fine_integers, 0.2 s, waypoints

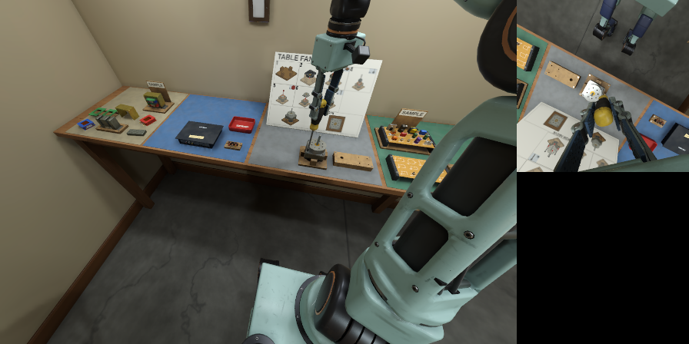R 497 77 232, 0 -2 -100, -68 73 -1, 31. Base. Camera -6 152 523, 61 14 -78, 22 -98 0
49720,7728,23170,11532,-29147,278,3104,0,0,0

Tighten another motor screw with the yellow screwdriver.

49865,7687,22920,4484,-31066,268,0,7,18,6
